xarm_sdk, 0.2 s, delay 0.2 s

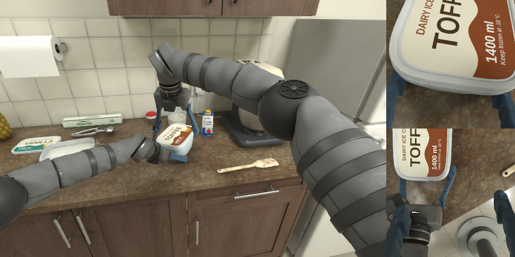R 709 -4 200, 23 -7 -97, -28 -96 0, 124. L 798 31 24, 67 -35 -66, -46 -89 0, 124. Camera 110 -8 543, 87 -8 -49, -9 -100 0
right.set_servo_cartesian([709.1, -3.8, 200.3, 179.9, -14.0, -16.0])
right.set_gripper_position(850)
left.set_servo_cartesian([798.1, 30.8, 23.8, 179.9, -49.0, -27.5])
left.set_gripper_position(850)

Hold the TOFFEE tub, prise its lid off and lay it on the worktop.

left.set_servo_cartesian([798.2, 31.0, 24.1, 179.9, -49.1, -27.5])
left.set_gripper_position(603)
